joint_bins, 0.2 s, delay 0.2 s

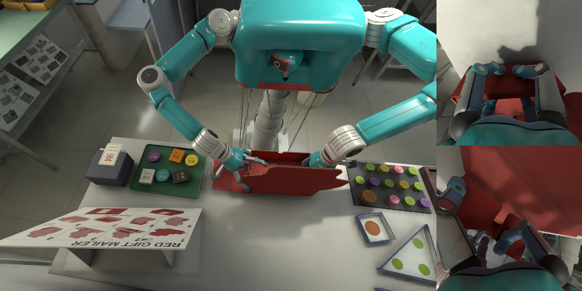R joints 60 56 -65 96 -70 51 39, 480 -129 36, 1 69 -72, -100 2 1, 124, tips 0 -80 116, -17 0 79, 0 57 127, -66 0 123. L joints 98 38 -101 91 -78 57 114, 487 83 36, 4 -13 -99, 70 71 -7, 12, tips 0 16 120, 16 0 120, 0 -10 117, -9 0 117. Torso joints 380. Base. Camera 815 -180 732, -52 -9 -85, -11 99 -4

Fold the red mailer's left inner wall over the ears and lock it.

126 133 130 130 132 130 124 249 128 128 128 128 128 128 128 128 128 128 128 128 128 128 128 128 127 128 128 0 128 128 128 128 128 128 128 128 128 128 128 128 128 128 128 128
